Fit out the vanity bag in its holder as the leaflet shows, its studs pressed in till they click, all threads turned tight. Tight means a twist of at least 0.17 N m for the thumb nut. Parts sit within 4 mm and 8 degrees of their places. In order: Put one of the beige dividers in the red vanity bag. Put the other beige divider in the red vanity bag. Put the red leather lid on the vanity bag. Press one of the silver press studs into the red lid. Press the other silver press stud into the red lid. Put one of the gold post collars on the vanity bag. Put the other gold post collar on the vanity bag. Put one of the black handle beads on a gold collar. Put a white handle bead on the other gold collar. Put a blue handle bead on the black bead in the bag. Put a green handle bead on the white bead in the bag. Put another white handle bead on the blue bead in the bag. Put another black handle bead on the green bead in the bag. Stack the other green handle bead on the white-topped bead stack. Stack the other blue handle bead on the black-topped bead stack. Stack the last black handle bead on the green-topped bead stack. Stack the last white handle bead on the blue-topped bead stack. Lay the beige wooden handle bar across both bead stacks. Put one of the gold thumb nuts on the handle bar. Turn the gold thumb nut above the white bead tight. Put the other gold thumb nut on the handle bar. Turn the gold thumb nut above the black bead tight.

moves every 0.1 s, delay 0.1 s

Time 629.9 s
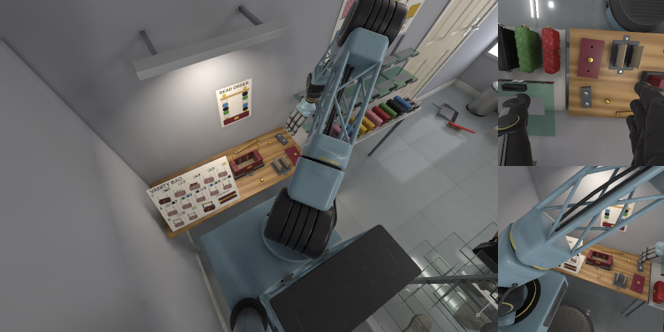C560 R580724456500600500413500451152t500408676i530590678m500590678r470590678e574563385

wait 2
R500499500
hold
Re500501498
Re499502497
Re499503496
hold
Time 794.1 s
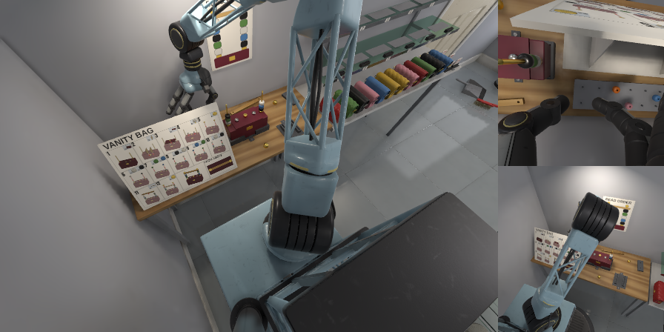C560 R448654410497599487417490445035t500470676i530622659m500528678r470624657e534526363

R441509482504479506500
R440508482504480506500i500504496
R440509481504480506500
R441509480504480505500
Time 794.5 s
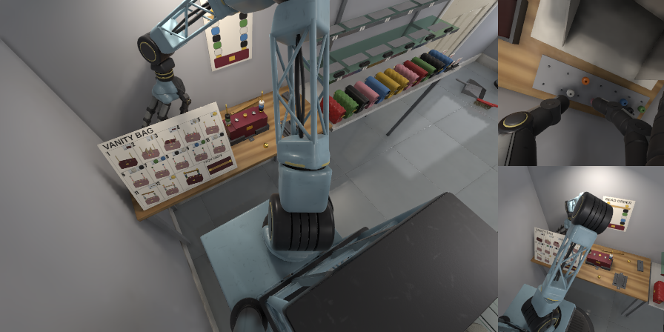C560 R419659401493599491441488420035t500470676i530622659m500528678r470624657e520535372

R442509479505479505500
R442510478505478506500e467519511
R444512476505477506500e467520510
R449514475506474505500e467520508
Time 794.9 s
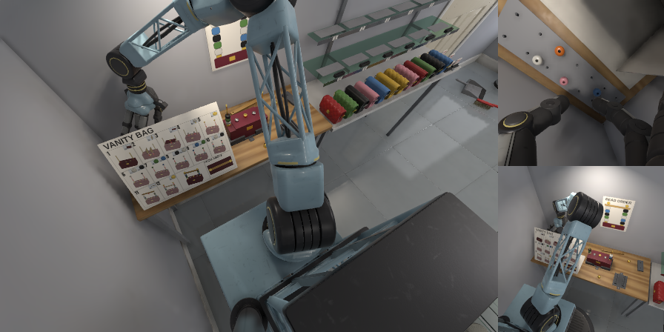C560 R398662394489599494466490406035t500470676i530622659m500528678r470624657e509540375

R453516472507470505500e469521507
R458517472507467505500e472521507
R464519474507466505500e475521507
R469519478507469504500e479520507
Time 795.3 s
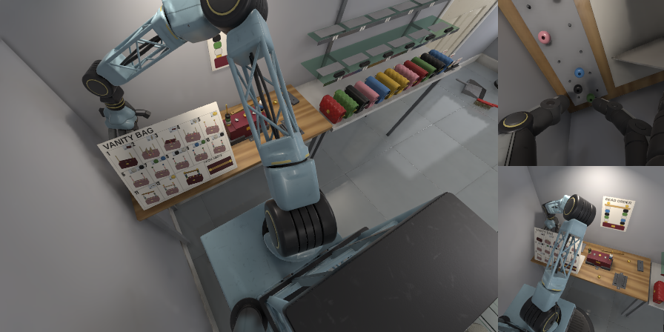C560 R378669382485599497511499401035t500470676i530622659m500528678r470624657e495550379

R474519482506473504500
R480519488505481503500
R486519492503488502500
R491518495502494501500
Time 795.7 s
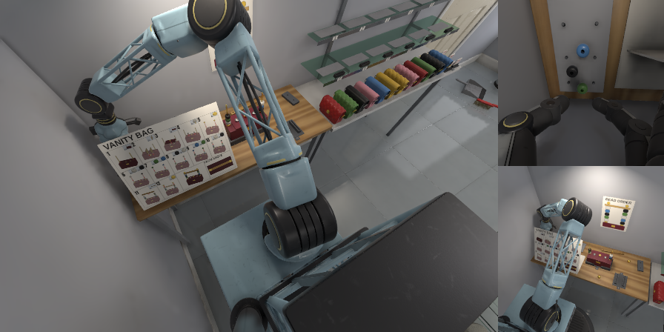C560 R368679375481598499546508411035t500470676i530622659m500528678r470624657e484560381

R496517498500497501500
R499510500500499501500
hold
hold
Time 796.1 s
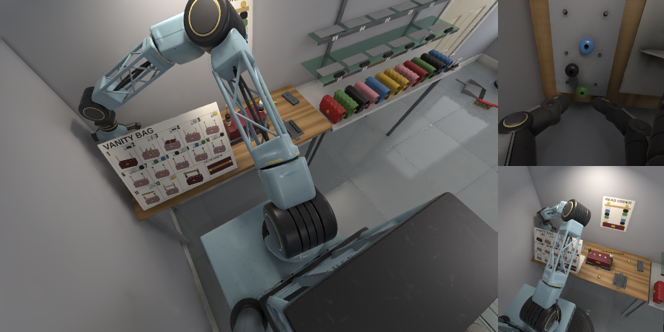C560 R366683375481598499548509413035t500470676i530622659m500528678r470624657e482562382

R500500499
hold
Re495491491
Re490481482
R500499500e488477477
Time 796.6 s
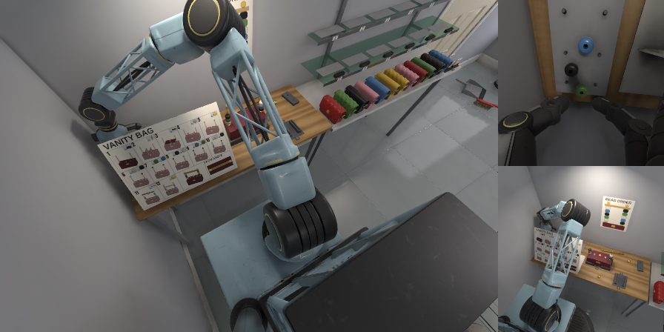C560 R366683374481598499548508413035t500470676i530622659m500528678r470624657e482561381

Re487479477
Re487481477
Re487482477
Re487484477
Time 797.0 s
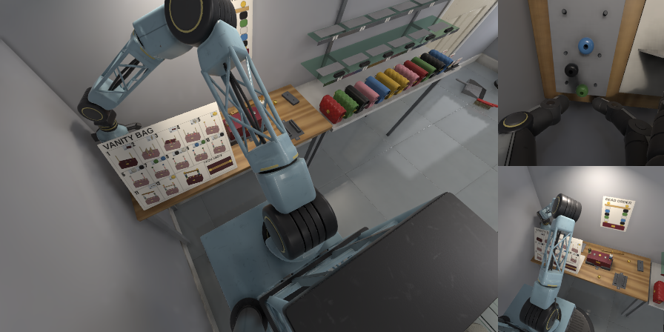C560 R366683375480598499548509413035t500470676i530622659m500528678r470624657e475550369

Re487486478
Re487487478
Re487488478
Re487490478
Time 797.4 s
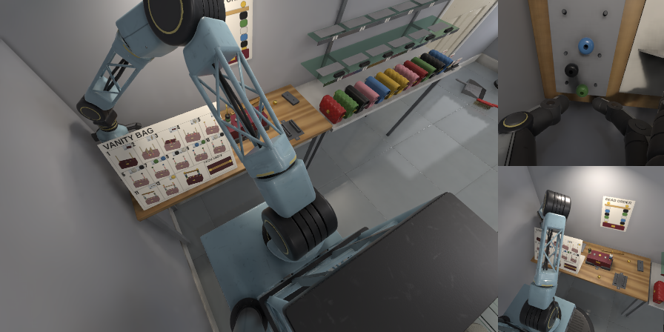C560 R366683375480598499548509413035t500470676i530622659m500528678r470624657e470545360

Re488490478
Re488491479
Re488492479
Re488493479
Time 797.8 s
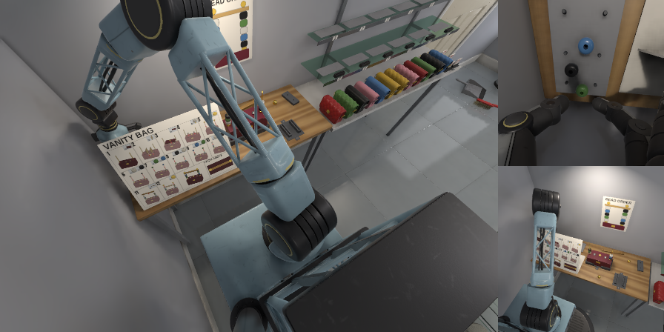C560 R366683375480598499548508413035t500470676i530622659m500528678r470624657e466542353

Re488494480
Re488495480
Re489496481
hold
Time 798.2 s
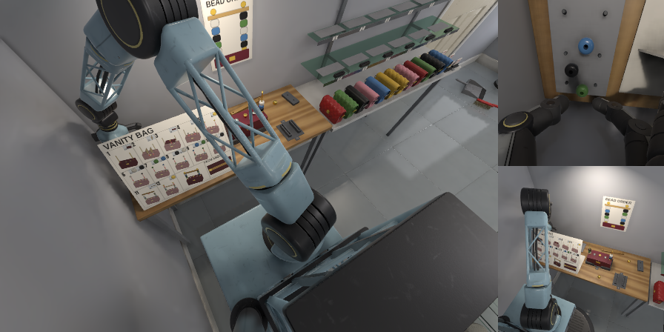C560 R366683375480598499548508413035t500470676i530622659m500528678r470624657e461539345

hold
hold
hold
hold
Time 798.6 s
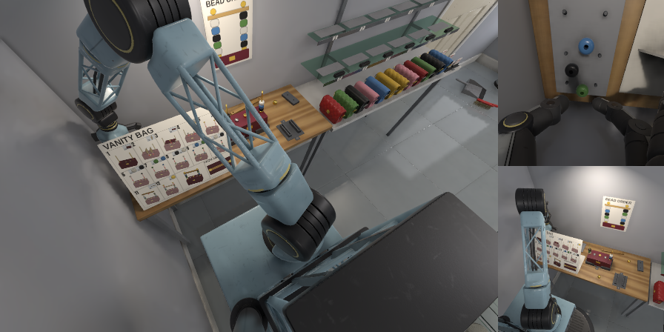C560 R366683375480598499548509413035t500470676i530622659m500528678r470624657e460539342

R500508500
R500516500
R500519500
R500515500
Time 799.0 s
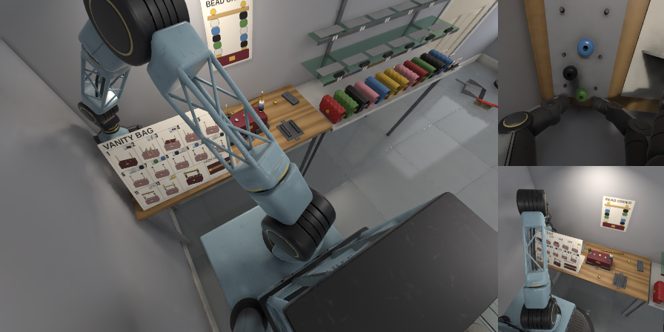C560 R366688375481598499548508413035t500470676i530622659m500528678r470624657e458541344

R500508500
R500503500
hold
hold
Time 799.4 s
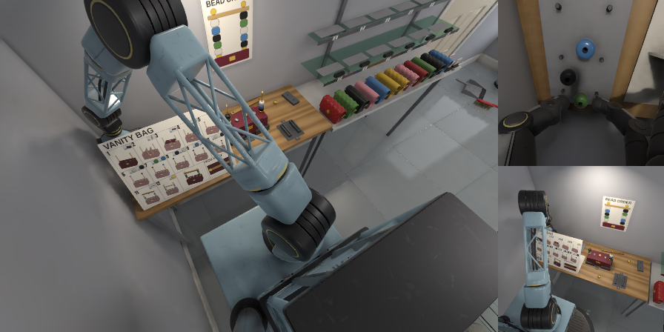C560 R366691375480598499548509413035t500470676i530622659m500528678r470624657e457542344

Rt500501500i500503498m500498500
Rt500504500m500495500
Rm500495500
Rt500504500m500495500
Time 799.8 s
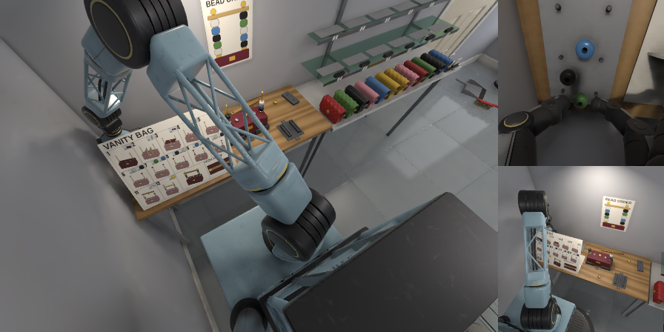C560 R366691375480598499548509413030t500472675i530624658m500525678r470624657e457542344

Rt500504500m500495500
Rt500504500m500495500
Rt500504501m500495500
Rt500499500m500498499
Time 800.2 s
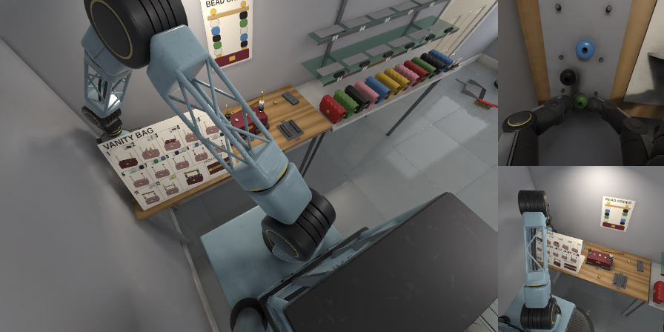C560 R366691375480598499548509413021t500476676i530625657m500520679r470624657e457542344

Rt500505498i500497503m500491496r500497503
Rt500510496i500493506m500483493r500493506
R500499500t500514494i500493506m500479491
R500492500i500492506r500492506
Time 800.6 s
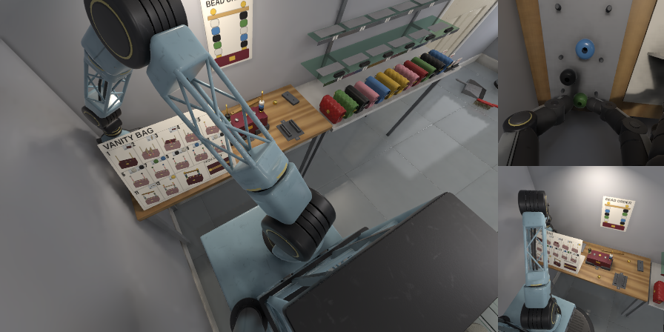C560 R366691375480598499548509413018t500476675i530619661m500517677r470619662e457542344

R500486500500501499500t500514495i500492506r500492506
R502483501i500492506r500492506
R504484503500502500500i500492505r500492505
R510478507500507500500i500492505r500492505e510485491
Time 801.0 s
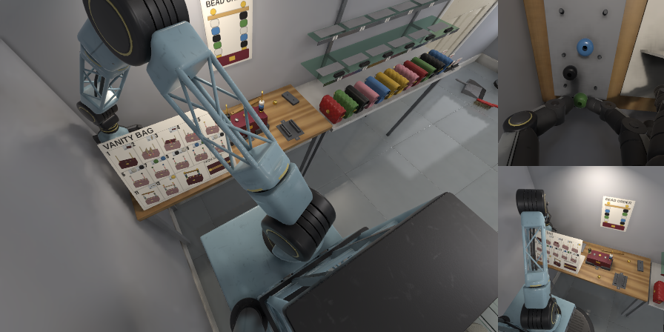C560 R367685375481598499547508412017t500477675i530612667m500517677r470612667e459540343

R515470511499513500500i500492505r500492505e514480487
R521462515498521499500i500492505r500492505e518476483
R528458521497527499500i500492504r500493504e522474482
R534457526497529500500e524474482
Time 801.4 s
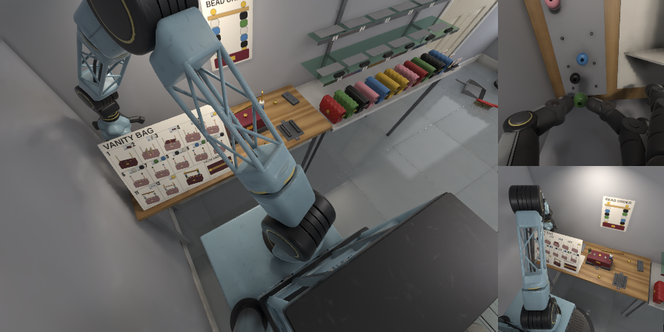C560 R374672380482598502525506403017t500477675i530602673m500517677r470602673e465532338

R539460529498528500500e526476485
R544467531498523499500i500496501r500498501e527479490
R548471532499518499500e528482493
R551475531499514500500e530483494
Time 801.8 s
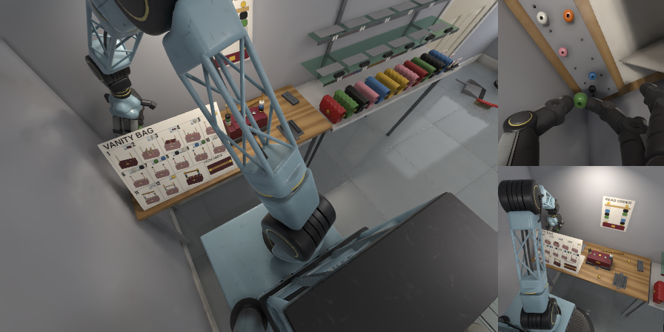C560 R393655394483598506486503401017t500477675i530595676m500517677r470598675e479520331

R554477530500512500500
R555479529500511500500
R554480530500511500500
R555481530499511500500
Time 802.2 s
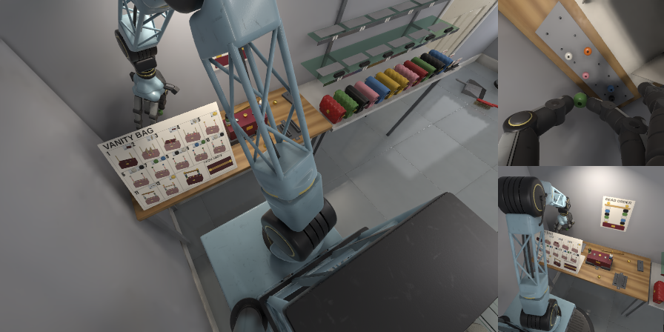C560 R413647405483598508471503404017t500477675i530594676m500517677r470598675e489515329

R555482530499511499500
R556483529499511499500
R556483528499511500500e519493496
R558483527499510500500
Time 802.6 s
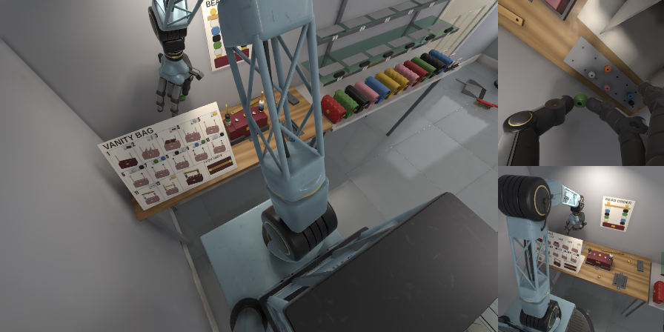C560 R440638419484598510454501411017t500477675i530594676m500517677r470598675e502510328

R558483526499510499500
R559483523499509499500
R560484520499508499500
R562485517500507499500
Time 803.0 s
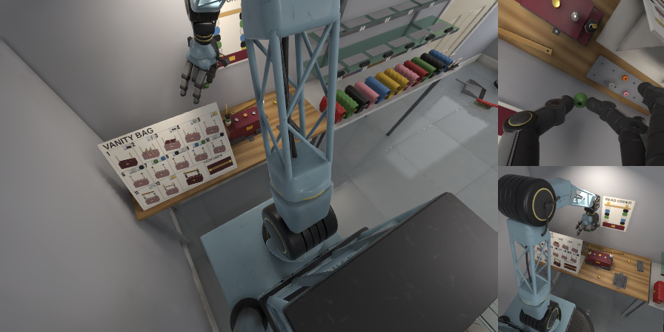C560 R461632428485598510444500417017t500477675i530594676m500517677r470598675e508508327

R563488514500506498500
R563493507501504497500
R564497501502503497500
R564502496503501497500
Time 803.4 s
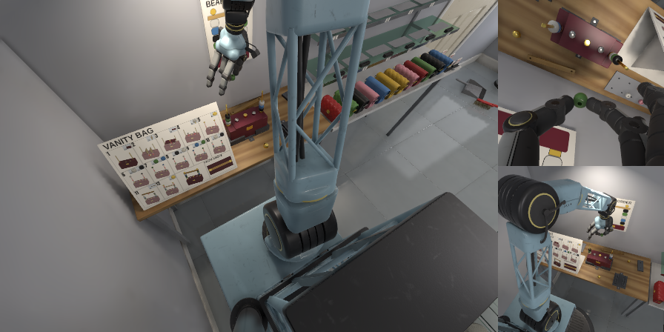C560 R491628432489599512438503422017t500477675i530594676m500517677r470598675e518505323

R562506494503500497500
R551511493503500498500
R537514493503501498500
R521516495
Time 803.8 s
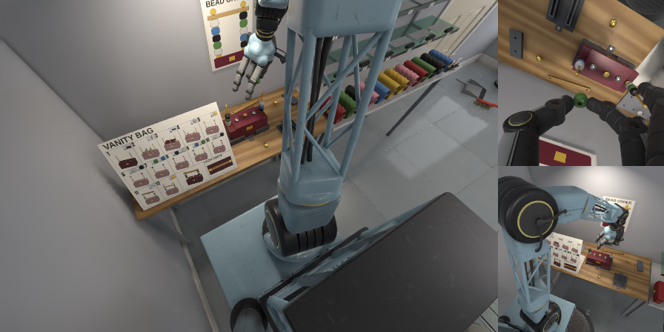C560 R513632430491598517437508422017t500477675i530594676m500517677r470598675e524504320

R509516498
R503511500
hold
hold
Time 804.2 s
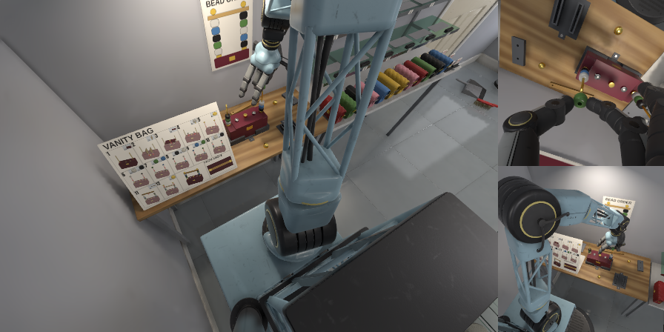C560 R516637429492598517437509423017t500477675i530594676m500517677r470598675e524504321

hold
R499503500
R499506500500499500500
R499507500
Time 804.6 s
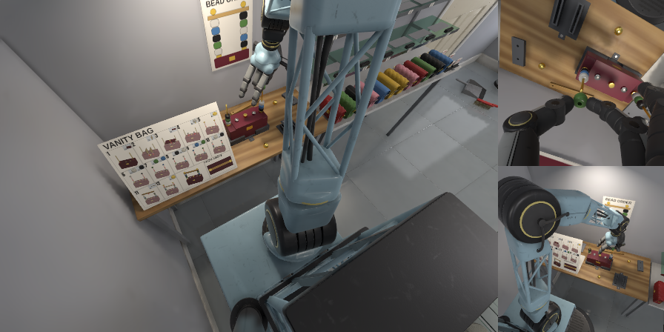C560 R515637429492598517437509423017t500477675i530594676m500517677r470598675e524504321

R500506500
R500505500e496501502
R500506500
R499507500
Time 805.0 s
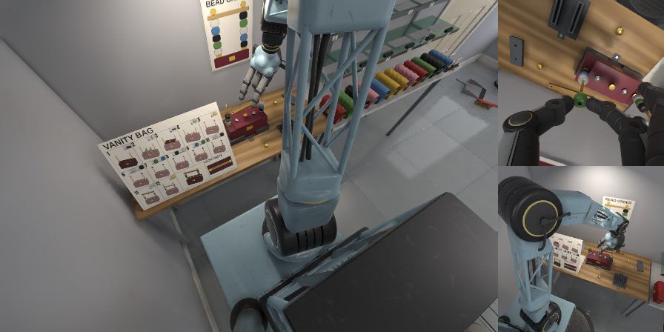C560 R515640429492598517438509422017t500477675i530594676m500517677r470598675e523505323

R500507500
hold
hold
hold
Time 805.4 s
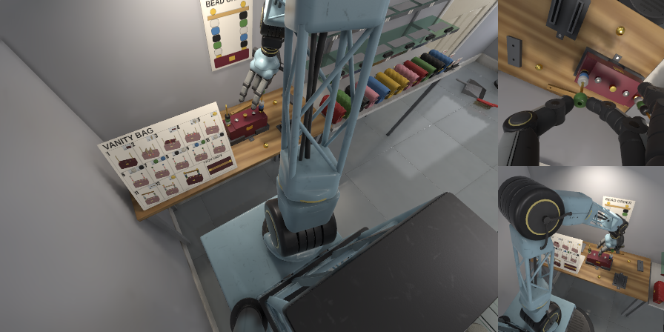C560 R515642429492598517438509422017t500477675i530594676m500517677r470598675e522505324

hold
R500500500
hold
R500508500
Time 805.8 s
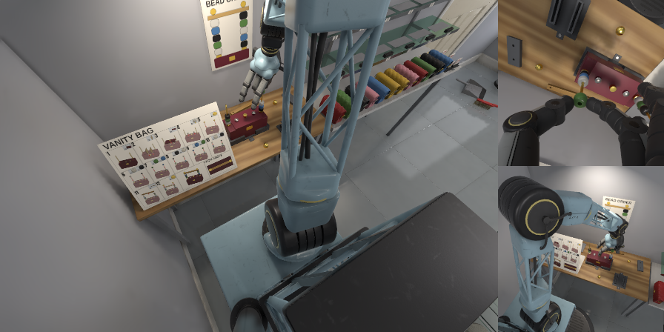C560 R515642429492598517438509422017t500477675i530594676m500517677r470598675e522505324

R500521500m500481493r500499500
R500530500
R500529500
R500519499r500498501
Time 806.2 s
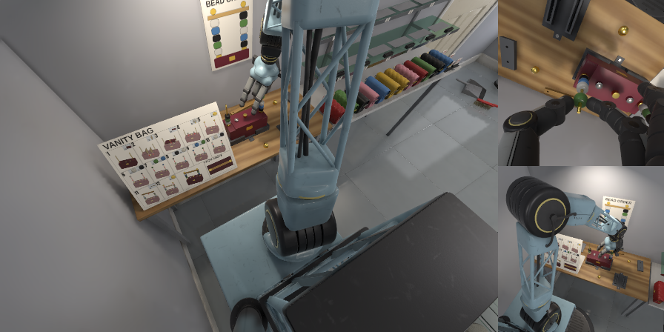C560 R515652429492598517438509422017t500478675i530594676m500518678r470597676e522508330

hold
hold
hold
R500500500t500512496m500481493
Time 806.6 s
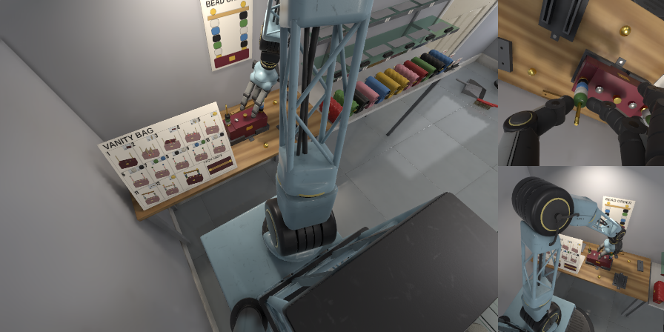C560 R515654429492598517438509422017t500477675i530594676m500518678r470595677e521508332

Rt500506498m500491497
R500499500t500499500m500499500
Rm500501500
R500498500t500499500
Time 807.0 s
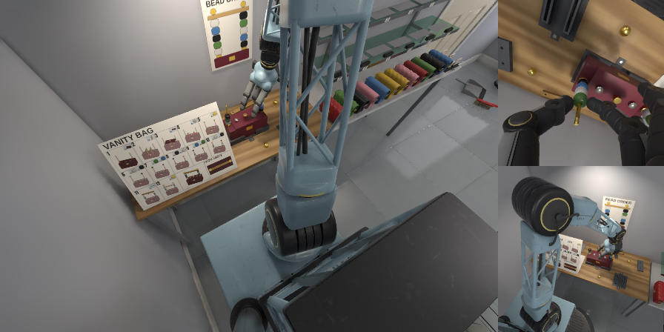C560 R515654429492598517438509422020t500476675i530594676m500519678r470595677e521508332

R500498500m500501500
R500496500t500498500i500504498m500502499r500504498
R499491501t500494500i500507497m500507499r500507496
R498485502t500493500i500515492m500507499r500517491
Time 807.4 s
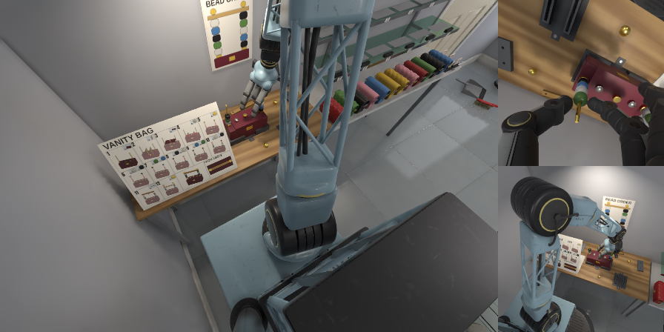C560 R515652429492598517438509422025t500474675i530597675m500522678r470598675e522508330

R493481504500501501500t500495500i500521488m500506500r500517490
R486480507499501501500t500499501i500519488r500516489
R472478510497501501500i500515490
R459477512496501502500i500508493r500507494
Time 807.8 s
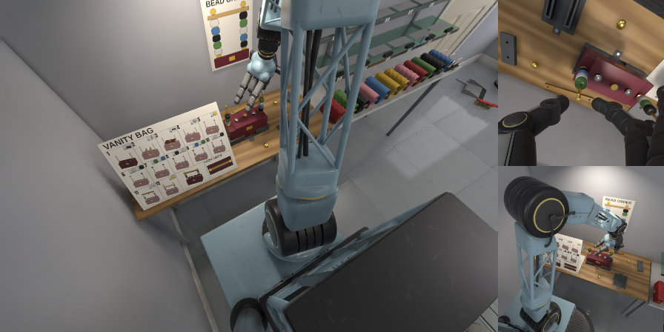C560 R509643432491598516437507423034t500470676i530619661m500527678r470613667e520507328

R448480511496501502500i500505496r500508494
R443485508497502502500i500503497
R441493501497501502500r500506495e479504505
R441499492r500505496
